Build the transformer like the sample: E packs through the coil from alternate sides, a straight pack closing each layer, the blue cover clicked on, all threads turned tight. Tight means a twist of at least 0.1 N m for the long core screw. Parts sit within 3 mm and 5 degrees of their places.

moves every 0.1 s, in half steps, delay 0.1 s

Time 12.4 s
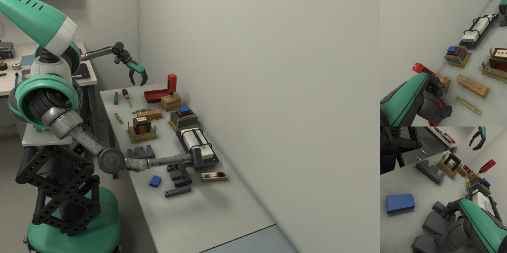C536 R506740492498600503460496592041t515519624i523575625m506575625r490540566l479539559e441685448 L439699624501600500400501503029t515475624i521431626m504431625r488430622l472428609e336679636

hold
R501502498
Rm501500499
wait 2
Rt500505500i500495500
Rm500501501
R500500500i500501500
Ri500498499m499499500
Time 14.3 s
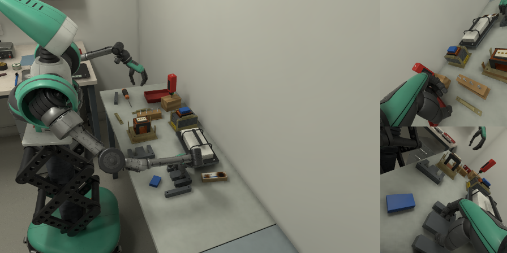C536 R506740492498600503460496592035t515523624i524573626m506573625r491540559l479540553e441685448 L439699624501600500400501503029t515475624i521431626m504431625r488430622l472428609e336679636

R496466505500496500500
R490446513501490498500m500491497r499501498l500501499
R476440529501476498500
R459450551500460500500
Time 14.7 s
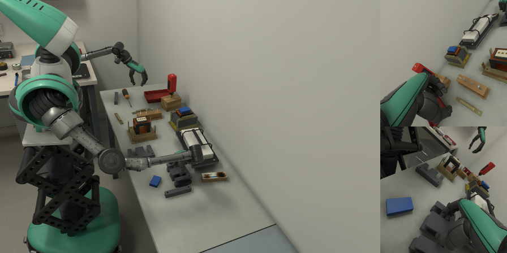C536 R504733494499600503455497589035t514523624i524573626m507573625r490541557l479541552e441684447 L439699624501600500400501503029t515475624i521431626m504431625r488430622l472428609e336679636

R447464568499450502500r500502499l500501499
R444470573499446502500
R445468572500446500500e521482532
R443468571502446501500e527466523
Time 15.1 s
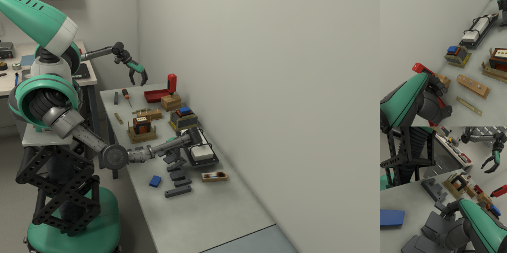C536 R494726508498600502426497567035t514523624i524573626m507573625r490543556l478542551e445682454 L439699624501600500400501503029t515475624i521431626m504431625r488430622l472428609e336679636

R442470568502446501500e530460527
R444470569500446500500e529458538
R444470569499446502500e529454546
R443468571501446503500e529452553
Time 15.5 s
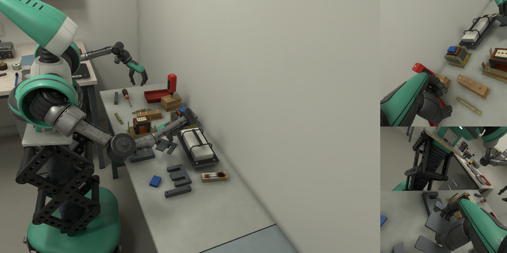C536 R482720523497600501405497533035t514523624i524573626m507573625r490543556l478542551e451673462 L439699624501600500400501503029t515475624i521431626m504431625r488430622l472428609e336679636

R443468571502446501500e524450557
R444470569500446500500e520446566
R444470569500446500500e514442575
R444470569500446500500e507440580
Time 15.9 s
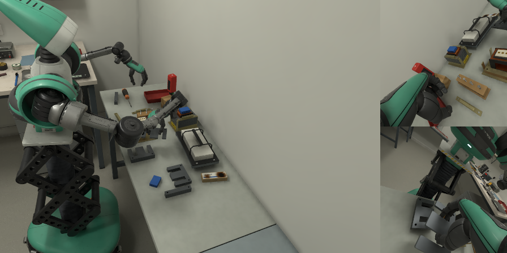C536 R468713540497600499401497487035t514523624i524573626m507573625r490543556l478542551e455662476 L439699624501600500400501503029t515475624i521431626m504431625r488430622l472428609e336679636

R449472563500452500500t503520495e500446577
R460478548499464502500e495458564
R476484529501478503500e496472538
R491490511502490501500
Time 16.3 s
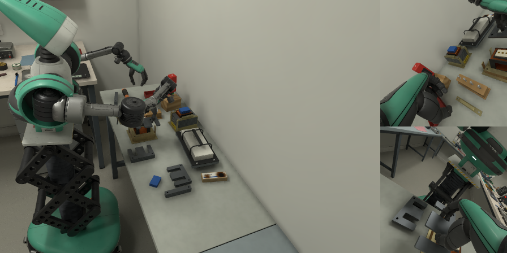C536 R460709550497600498408496462035t515523624i524573626m507573625r490543556l478542551e455653489 L439700624501600500400501503029t515475624i521431626m504431625r488430622l472428609e336679636

hold
hold
hold
B500502500
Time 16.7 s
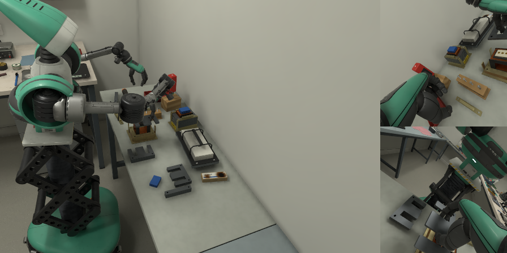C536 R460709551497600498409496459035t515523624i524573626m507573625r490543556l478542551e455652489 L439699624501600500400501503029t515475624i521431626m504431625r488430622l472428609e336679636

B499509500
B497519500
B496529500
B495536500
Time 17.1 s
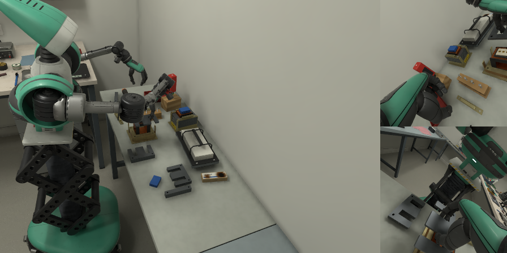C536 R458709555496600499409496460035t515523624i524573626m507573625r490543556l478542551e452653496 L438699628500600500400500503029t515475624i521431626m504431625r488430622l472428609e333679643

B494542500
B493545500
B493546500
B494544500
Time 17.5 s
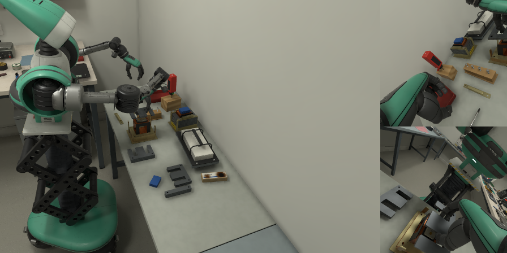C536 R450709573497600498409496459035t515523624i524573626m507573625r490543556l478542551e444653513 L430699646501600500400501503029t515475624i521431626m504431625r488430622l472428609e325679660

B494540500
B495533500
B496526500
B498517500
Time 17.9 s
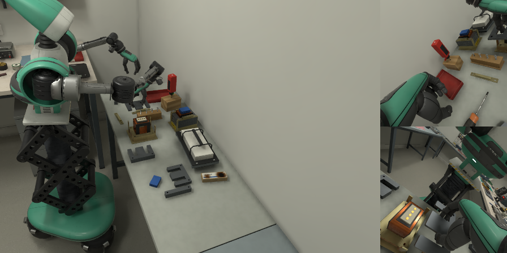C536 R444709588497600498409496459035t515523624i524573626m507573625r490543556l478542551e438653527 L423700662501600499400501503029t515475624i521431626m504431625r488430622l472428609e319679674

hold
hold
hold
hold
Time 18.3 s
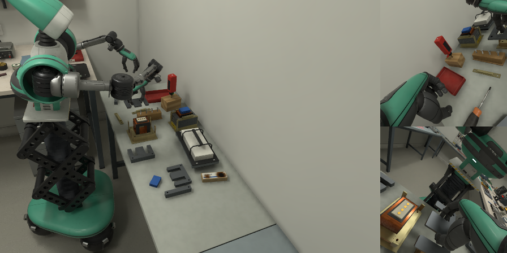C536 R443709590497600498409496459035t515523624i524573626m507573625r490543556l478542551e438653528 L422700663501600500400501503029t515475624i521431626m504431625r488430622l472428609e319679675

hold
hold
R497526503
R497556503
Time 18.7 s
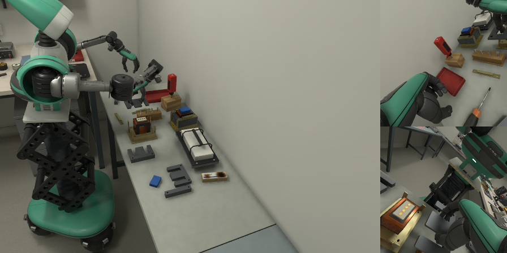C536 R443709590497600499409496459035t515523624i524573626m507573625r490543556l478542551e437654529 L422700664501600500400501503029t515475624i521431626m504431625r488430622l472428609e319679676

R497572503
R497564503
R497538501
R500510500
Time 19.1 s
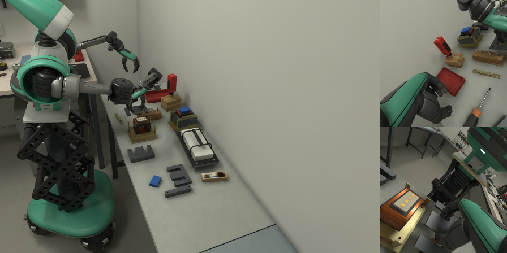C536 R442724591496600498409496460035t515523624i524573626m507573625r490543556l478542551e435660531 L422699663501600500400501503029t515475624i521431626m504431625r488430622l472428609e319679676

R500498500
hold
R500500500498502499500
R501514498495506496500
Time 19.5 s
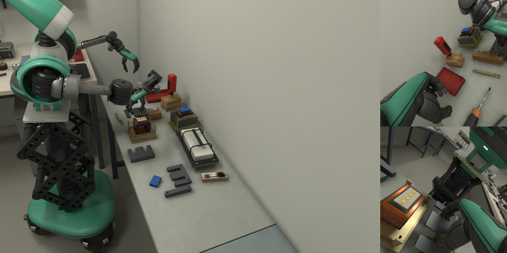C536 R442725591497600498408496460035t515523624i524573626m507573625r490543556l478542551e435660532 L422699663501600500400501503029t515475624i521431626m504431625r488430622l472428609e319679676

R499532497492508494500e495506511
R499540497490510493500
R500538496490510493500
R503530488491508496500t500520495i499492498m499487496
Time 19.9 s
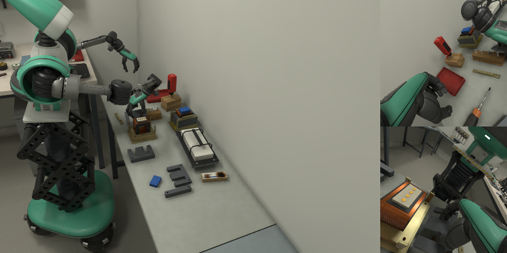C536 R442733590501600491406498467027t517527624i523563624m507576626r490543556l478542551e433663534 L422699663501600500400501503029t515475624i521431626m504431625r488430622l472428609e319679675

R508518484495506497500t498516496m499484495
R509506489498502499500
R511500494500498500500
R508500493500490500500t502516495i500498500m500487497
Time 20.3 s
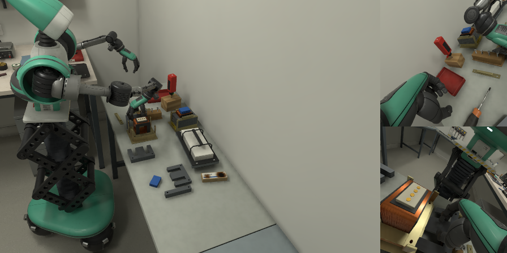C536 R444735588502599489405498467020t514532623i522561623m506572625r490543556l478542551e433664534 L422699663501600500400501503029t515475624i521431626m504431625r488430622l472428609e319679676

R503500488498486499500
R501500483498488499500t503515495
R503500479
R506500483t501506499i500497500m500494499
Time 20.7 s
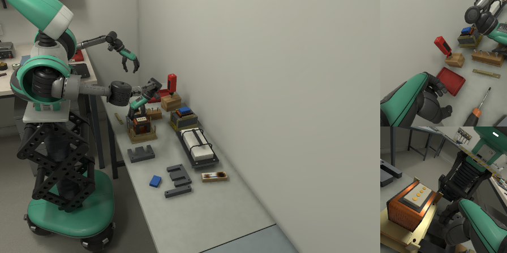C536 R445735584503599488408498461000t517546619i522559623m506561622r490543556l478542551e434664532 L422699663501600500400501503029t515475624i521431626m504431625r488430622l472428609e319679676

R506500487t498485506i502507503m501505503r500499502l501499502
Rt498489505i501502502m501500503r500497510l501497509
R499498497t499494503i501499501m500499502
Rt500502501i500495500m500495500r500499507
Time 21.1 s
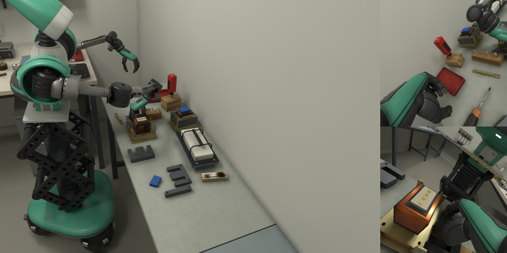C536 R445735583503599488408498461010t515536624i523561625m506562625r490540564l479539558e434664531 L422699663501600500400501503029t515475624i521431626m504431625r488430622l472428609e319679675

Rt500504501i500495500m500495500
Rt500504500i500495500m500495500
Rt500505500i500495500m500495500
Rt500499500i501500500m500500499
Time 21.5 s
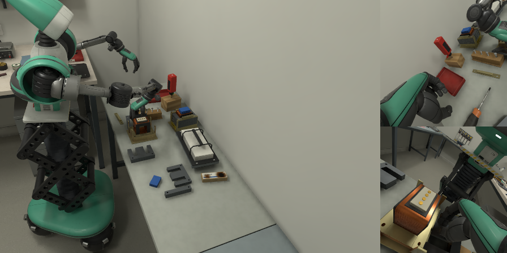C536 R445735583503599488408498461000t515541624i524555626m506555625r490540566l479539559e434664531 L422699663501600500400501503029t515475624i521431626m504431625r488430622l472428609e319679676

R499498502508502502500t500490500i500508500m500507500
R499496502517504506500t500484500i500514500m500513500
R499494502523504508500t500482500i500517500m500516501
R497494501524504509500t500486500i500513500m500513500
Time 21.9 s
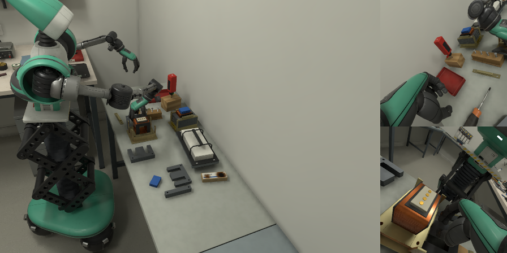C536 R445735584499600498407499463026t515527625i524567625m506567625r490540566l479539559e436664526 L422699663501600500400501503029t515475624i521431626m504431625r488430622l472428609e319679675

R497494503524506509500
R498496504523506508500
R499496502523506506500
R500498500525506507500
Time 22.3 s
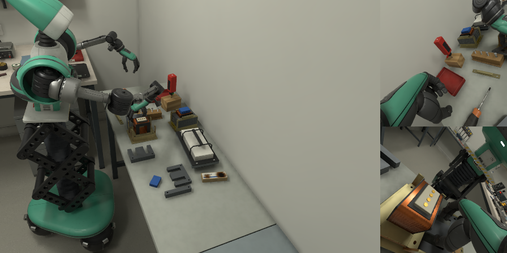C536 R444734585494599516406500467041t515519625i524575625m506575625r490540566l479539559e437666517 L422699663501600500400501503029t515475624i521431626m504431625r488430622l472428609e319679675

R498500499525504507500
R498502499523504506500
R498504499523506506500e499508464
R501504498523506506500
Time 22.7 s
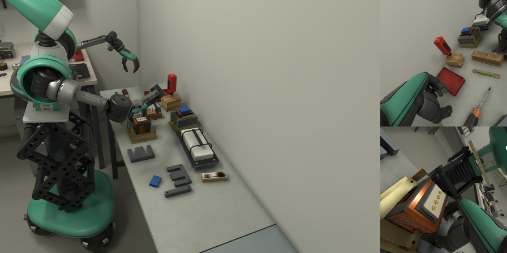C536 R444734586491594534405501470041t515519625i524575625m506575625r490540566l479539559e436668509 L422699663501600500400501503029t515475624i521431626m504431625r488430622l472428609e319679675

R501500498517504506500
hold
hold
hold
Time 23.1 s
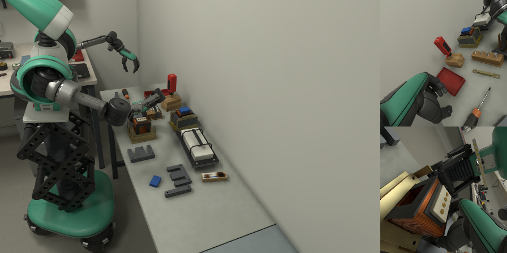C536 R444734586489591541404501472041t515519625i524575625m506575625r490540566l479539559e436670506 L422699663501600500400501503029t515475624i521431626m504431625r488430622l472428609e319679675

R498506504
R497512505
R497516507
R498516508
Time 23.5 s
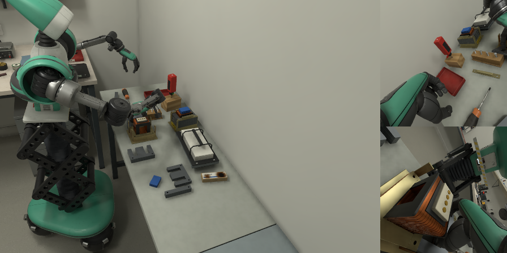C536 R444736587489591541404501472041t515519625i524575625m506575625r490540566l479539559e435671507 L422699663501600500400501503029t515475624i521431626m504431625r488430622l472428609e319679676

R498514508
R498512508498498499500
R497508505
hold
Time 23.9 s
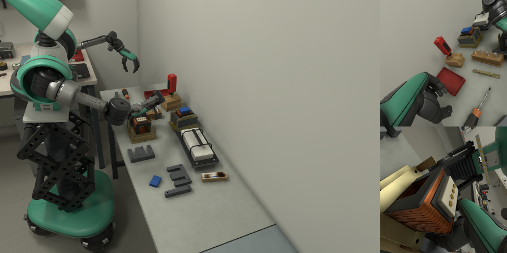C536 R443739588489591540404501471041t515519625i524575625m506574625r490540566l479539559e435672510 L422699663501600500400501503029t515475624i521431626m504431625r488430622l472428609e319679676

R500502500
hold
Rt500504500i500497500
Rt500506500i500495500
Rt500506500i500498500
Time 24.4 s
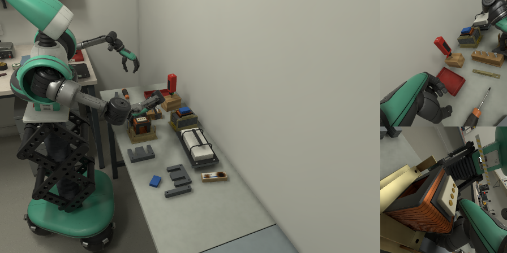C536 R443739588489591540404501471038t515521625i524574626m506574625r490540566l479539559e435672510 L422699663501600500400501503029t515475624i521431626m504431625r488430622l472428609e319679676

Rt500505499i499497499m500498500
Rt501515496i499492498m500493498r500500498l500500498
Rt502525492i498486497m500488497r500500497
Rt503528491i499485497m500487496r500500497l501500497
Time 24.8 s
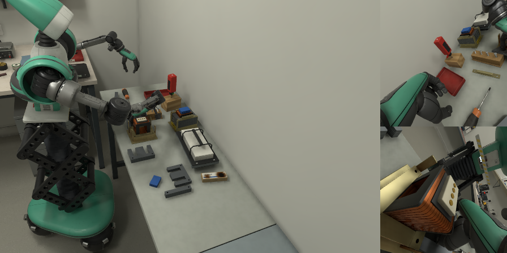C536 R443739588489591540404501471035t515523624i524573625m506573624r490540564l479539558e435672510 L422699663501600500400501503029t515475624i521431626m504431625r488430622l472428609e319679676

Rr500500497
Rt502527491i499485496m499487496r500500497l501501497
Rr500500497
Rr500500497l500500498
Rr500501497l500500498
hold
R500494500
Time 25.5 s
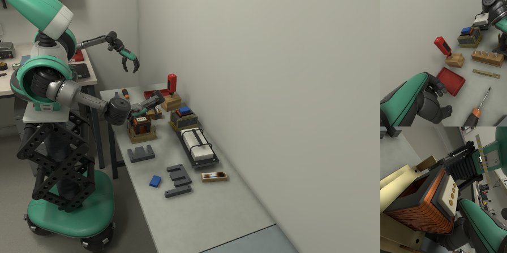C536 R443739588489591540404501471034t515524624i524573625m506573624r490541558l479540553e435672510 L422699663501600500400501503029t515475624i521431626m504431625r488430622l472428609e319679676

R500486500498500499500r499501498l500501498
R499480502491500496500
R498480504483500494500
R497482505477500494500i498485497r500502499l500501499
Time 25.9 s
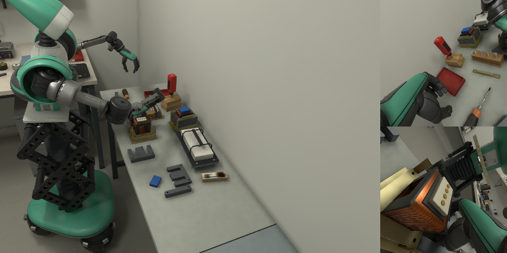C536 R443736588491594534404501471034t515524624i524573625m506573625r490541556l479541551e436670512 L422699663501600500400501503029t515475624i521431626m504431625r488430622l472428609e319679676

R497484505474498495500
R496488505474498495500
R498488504475498493500
R497490503475498493500e500482544
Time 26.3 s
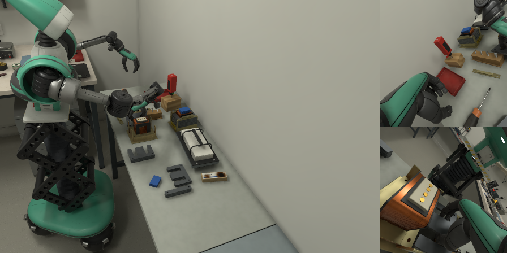C536 R443734589495599513405499470034t515524624i524573625m506573625r490543556l478542551e436667520 L422699663501600500400501503029t515475624i521431626m504431625r488430622l472428609e319679676

R497488503475498493500e497482545
R496490505475498493500e493486545
R497490505475498493500e490488546
R498490504474498495500e487492547
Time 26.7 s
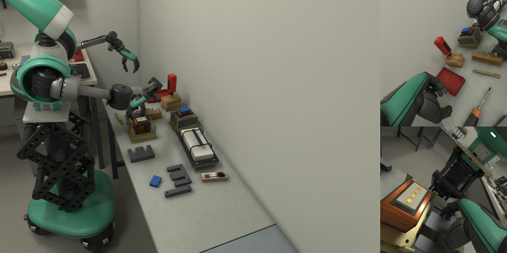C536 R443733589499600496405498469034t515524624i524573625m506573625r490543556l478542551e434664530 L422699663501600500400501503029t515475624i521431626m504431625r488430622l472428609e319679675

R498490504476500495500e486494544
R498492504486500496500e491496529
Re498496510
hold
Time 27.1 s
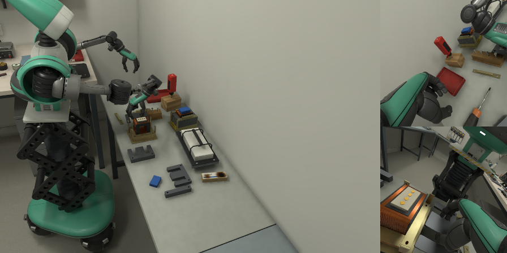C536 R443732589502599485405497469034t515524624i524573625m506573625r490543556l478542551e433663536 L422699663501600500400501503029t515475624i521431626m504431625r488430622l472428609e319679676

R498498499500500500500
R499498497
R503500493501500503500
R510502487503500508500
